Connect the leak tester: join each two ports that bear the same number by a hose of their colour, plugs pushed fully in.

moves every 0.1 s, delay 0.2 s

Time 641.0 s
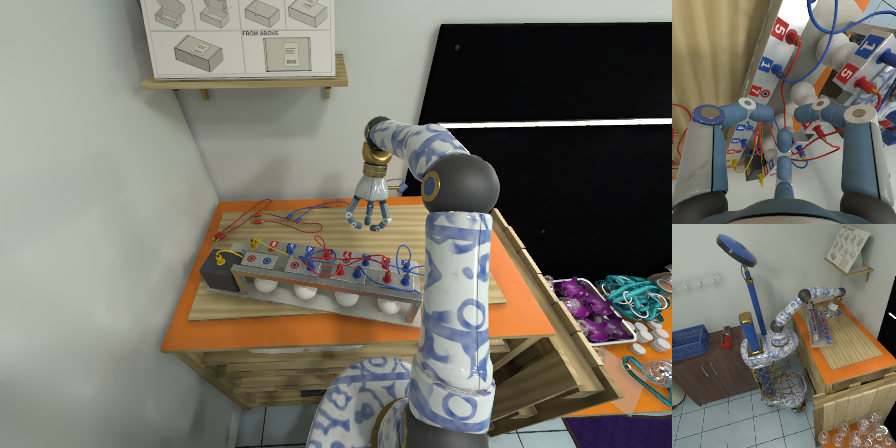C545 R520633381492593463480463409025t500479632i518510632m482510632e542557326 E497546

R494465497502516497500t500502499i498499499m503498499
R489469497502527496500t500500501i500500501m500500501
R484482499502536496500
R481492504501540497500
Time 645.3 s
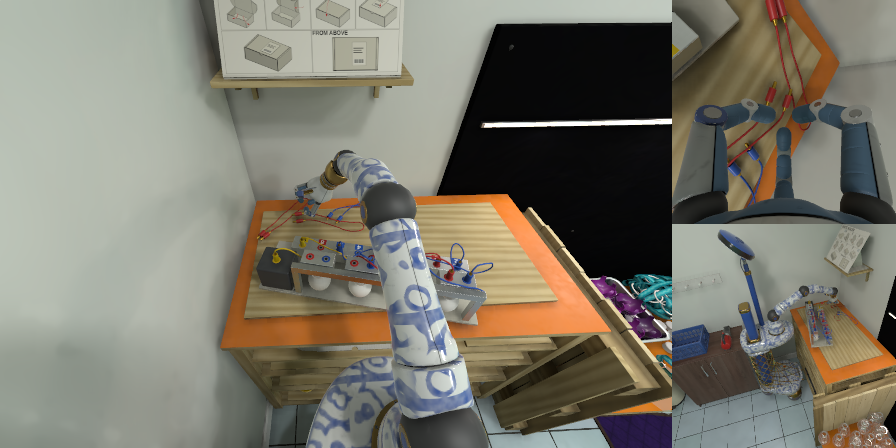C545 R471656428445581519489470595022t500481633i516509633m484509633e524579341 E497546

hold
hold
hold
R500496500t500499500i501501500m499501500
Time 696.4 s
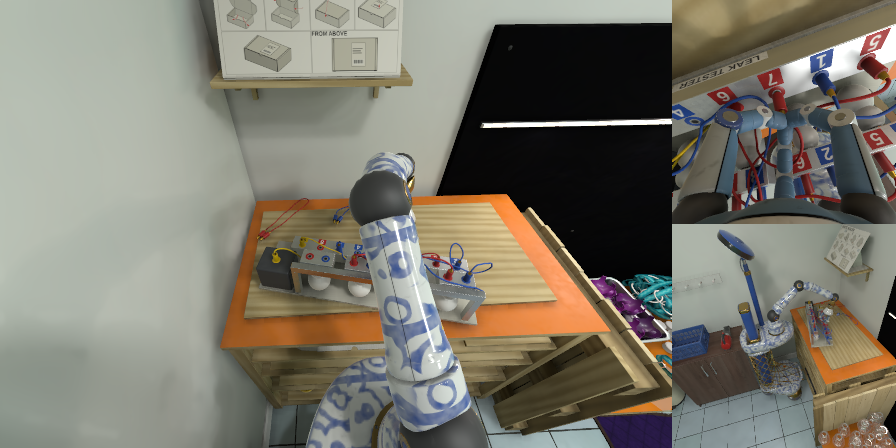C545 R546657379506591460555463425000t500496631i507506633m493506633e518568334 E497546

hold
R500512499
R500512498
R500514498
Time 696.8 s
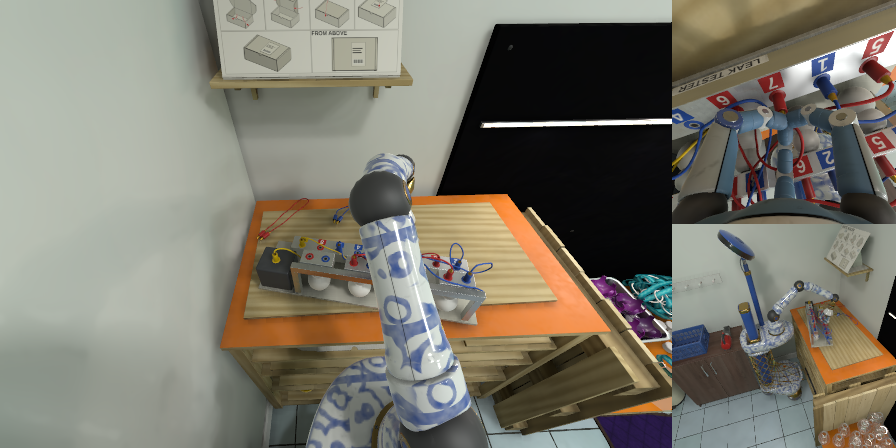C545 R546658379506591460555464425000t500496631i507506633m493506632e518568334 E497546

hold
hold
R500505500
R500507498t500506497m511492493
R500506497t500501498i492494494m506495495
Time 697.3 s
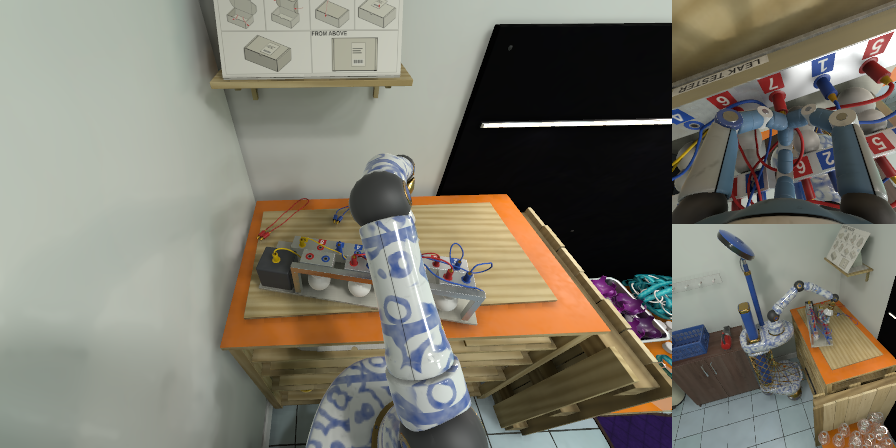C545 R546658379506591460555463425000t500496632i507506633m493505632e518568334 E497546

R499502497t500491501i503500498m496501499
R499502499t500484502i510505499m490505500
R499501500t500483503i511506500m489506501
Rt500484503i510506501
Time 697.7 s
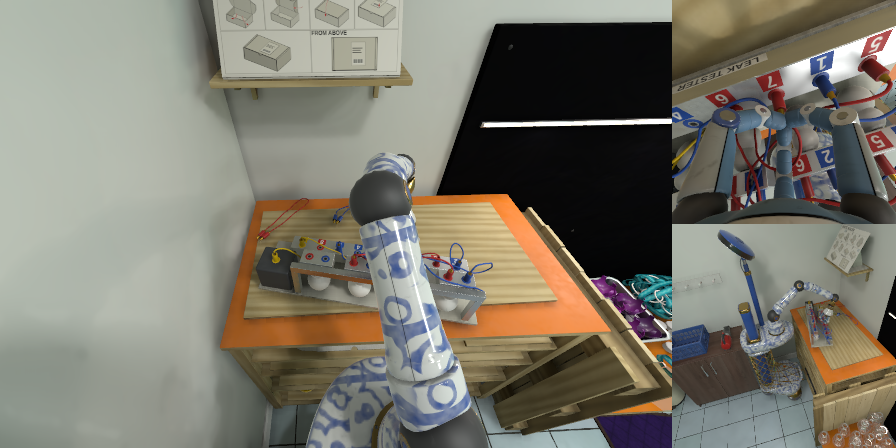C545 R546658378506591460555463425005t500491629i510505631m490506631e517568333 E497546

R500497500t500495501i504503501
R499491501t500501499i501501500m499501500
R499485502t500502500
R499478504
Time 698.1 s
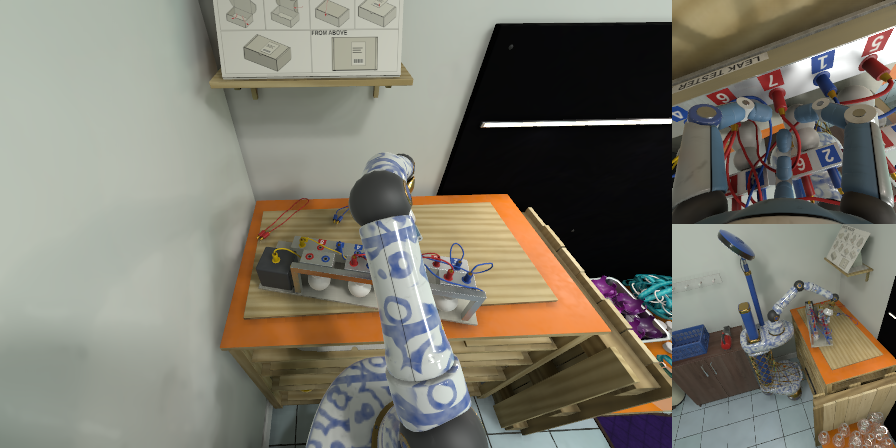C545 R545656378506591460555463425027t500478633i518511632m482510633e518567333 E497546

R499473507
R500472510
R502473511
R504473512
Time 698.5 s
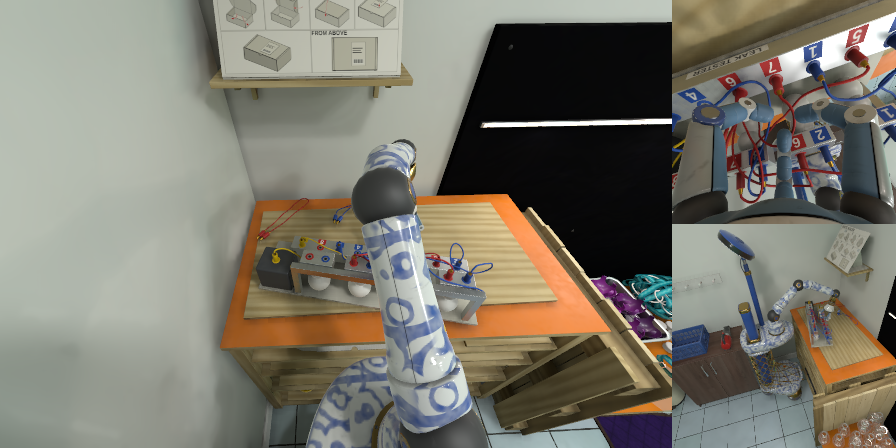C545 R545645381507591460556463425026t500479633i518511632m482511633e519565332 E497546

R504475511
R503481509
R502488506
R501495503
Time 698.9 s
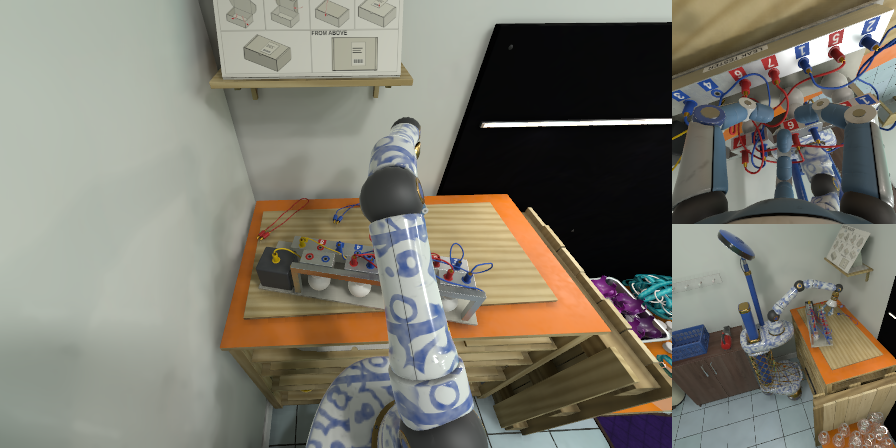C545 R546635386506591460555463425026t500479633i518511632m482511633e522567333 E497546

hold
R500500500
hold
R499500500501499500500t500503500i498499500m502498500
R498500503504495502500t500502499i499499499m502499499
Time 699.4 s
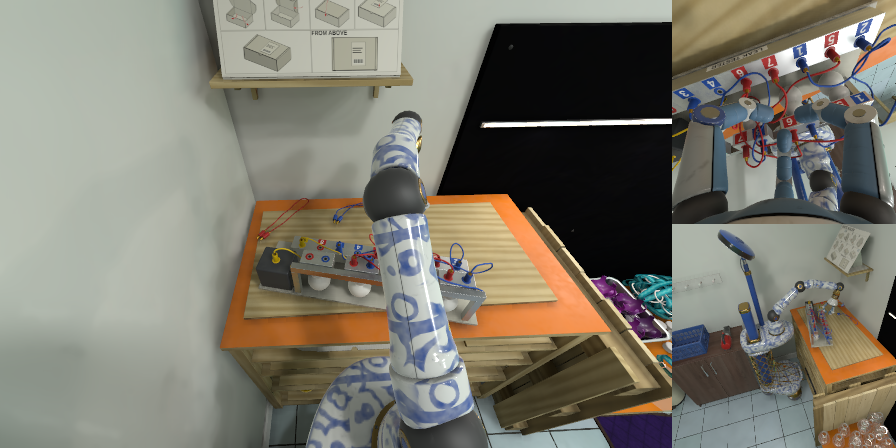C545 R546633387506591460556463425026t500479633i518511632m482511633e523567334 E497546

R495500507509490504500t500504498i496497498m505497497
R492500512516483507500t500500499i500500501m501500500
R489500516522475508500t500502499i497498499m503498499
R487501518526472506500t500500501i500500501m499500501
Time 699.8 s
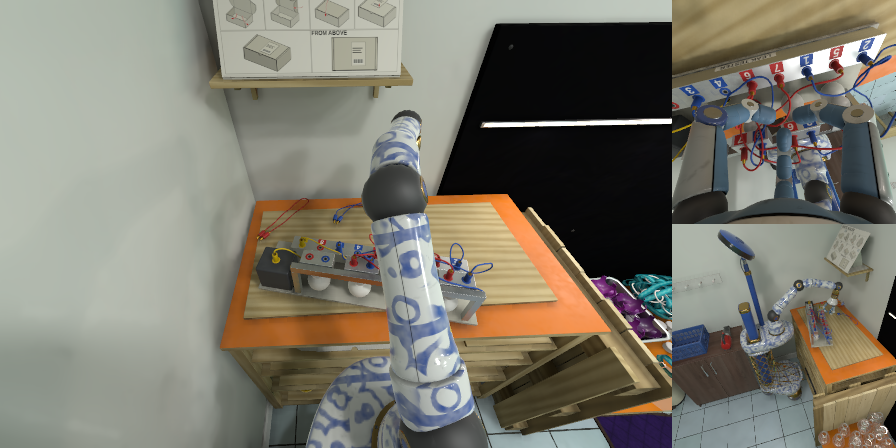C545 R544634390505596473569477431019t500482631i516509631m485509631e522561329 E497546

R486502519527470504500t500501500i498499499m501499499
R486502520525469500500t500500501i500500501m499501501
R486504521523467497500
R485508521520466493500
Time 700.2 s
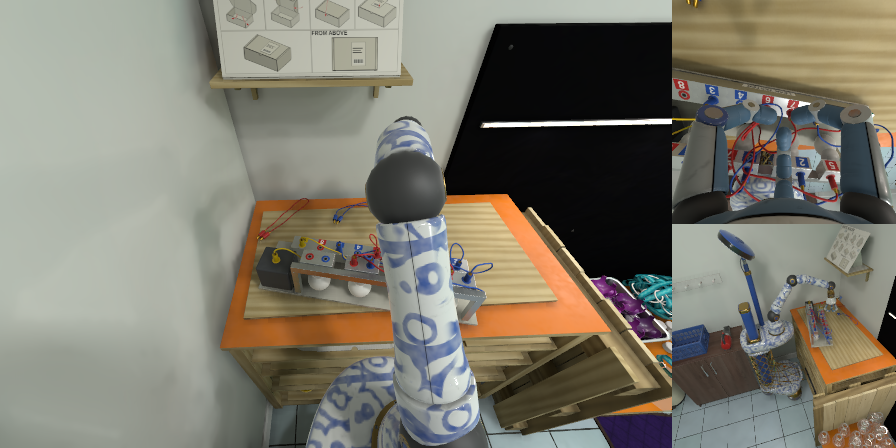C545 R538635400502599513594503465018t500483632i515508632m486508631e522549316 E497546

R485510522516465489500
R484512523511464485500
R484515523507464483500
R484516523504464482500
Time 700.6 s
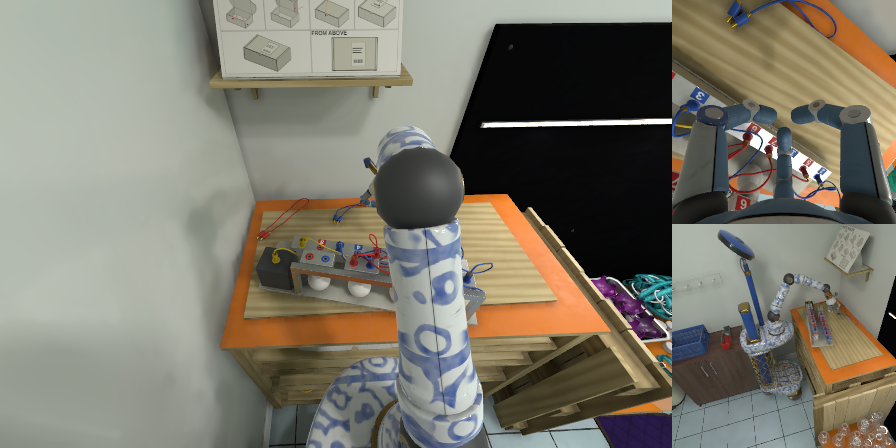C545 R531639410503593536598491517019t500483632i515509632m485509632e523547314 E497546

R484517522501465481500
R485517522500466480500
R485517522500466480500
R484517522499465479500
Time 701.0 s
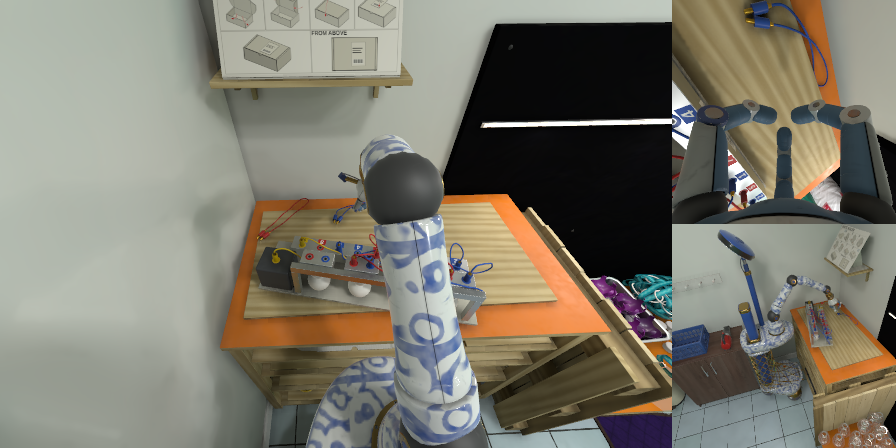C545 R525646420508591542570465563019t500483632i515509632m485509632e520553321 E497546

R484517522498466479500
R484517522497467479500
R484517522497467479500
R485516522497467479500
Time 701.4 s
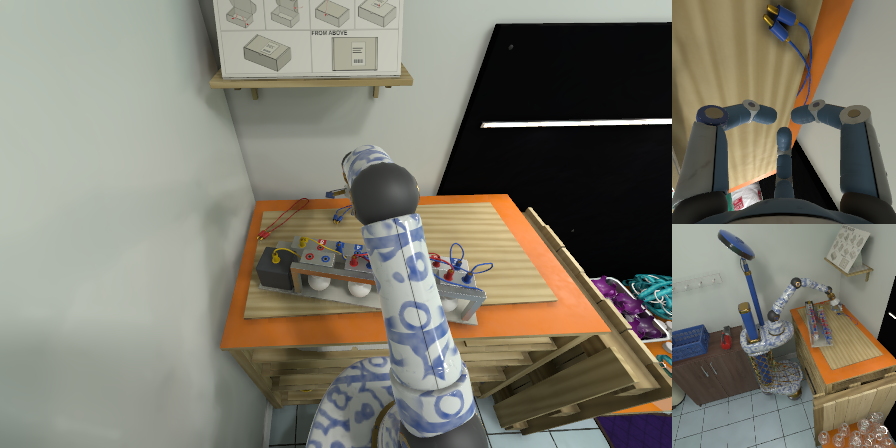C545 R518654430514589544515454588019t500483632i515509632m485509632e516563329 E497546

R484517522496466478500
R485520523496468479500
R486524523496471480500
R490525519497480486500
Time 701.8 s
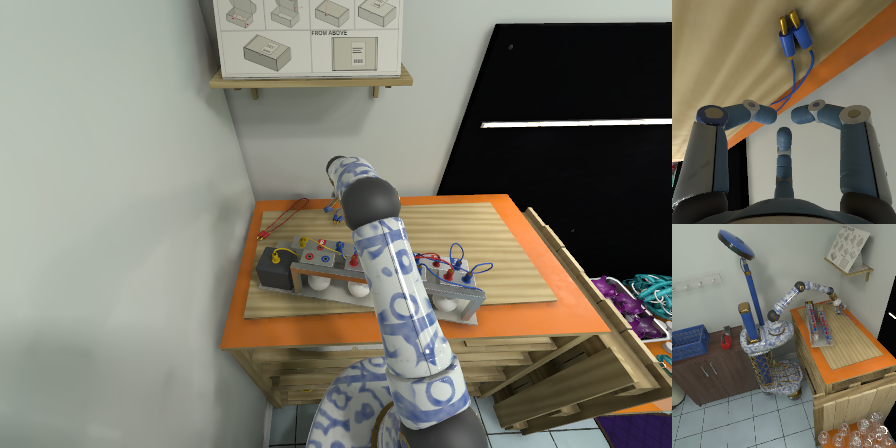C545 R511662440519586547457464583019t500483632i515509632m485509632e514576337 E497546

R494523514499490493500
R498517509500496498500
R500511505
R500505502501500500500
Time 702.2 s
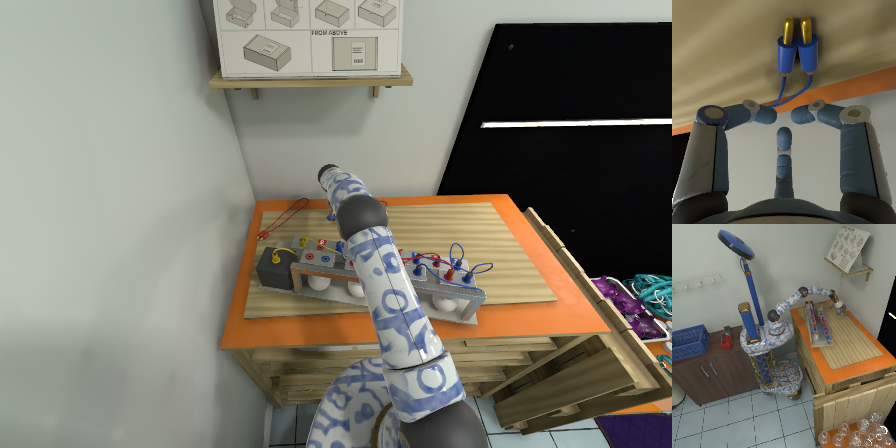C545 R508671446521585548437474573019t500483632i515509632m485509632e512589342 E497546

hold
hold
hold
hold
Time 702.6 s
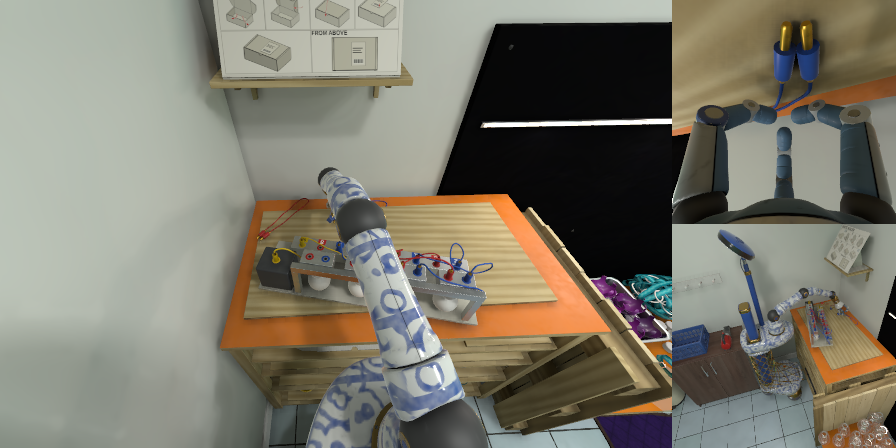C545 R508673447521585549437474573019t500483632i515509632m485509632e512590342 E497546

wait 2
R501501501
R502503501
R502504502
R502505502
R502505501
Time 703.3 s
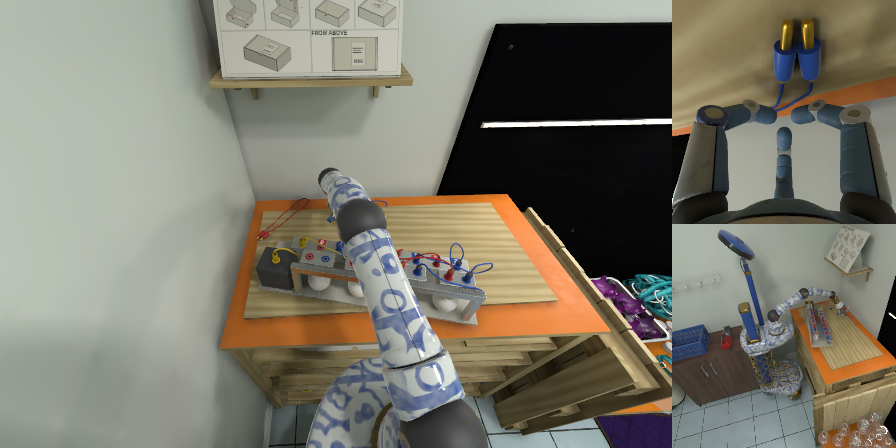C545 R508674447521585549437473573019t500483632i515509632m485509632e512591343 E497546

R503505501
R503504502
R502504502
R502505502
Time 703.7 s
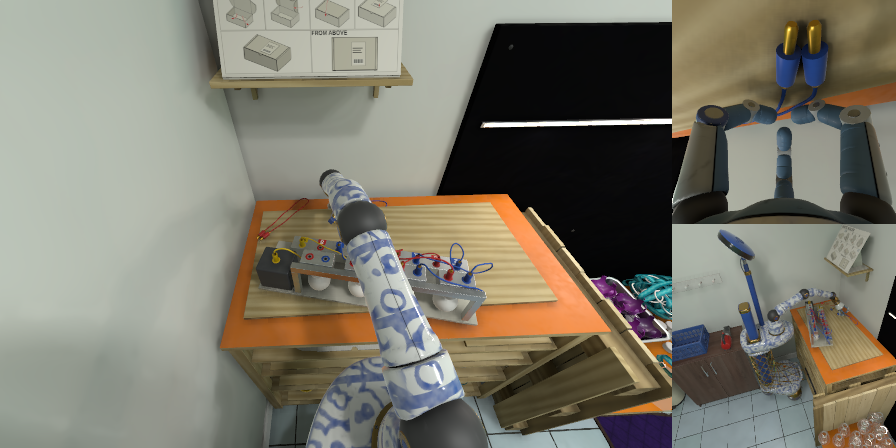C545 R509676448521585549437474573019t500483632i515509632m485509632e513593344 E497546

R501505501
R500505500
R500504500
R500504500
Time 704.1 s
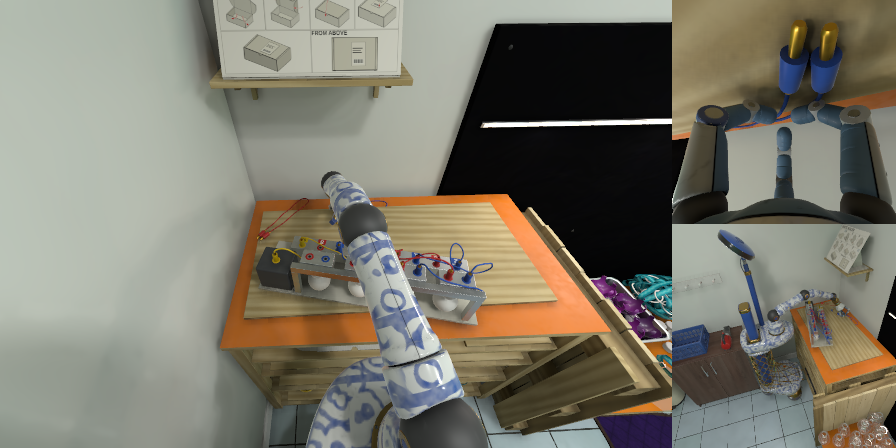C545 R510678449521585549437473573019t500483632i515509632m485509632e513595344 E497546

R500499500
Ri501500501
Ri502500501
hold
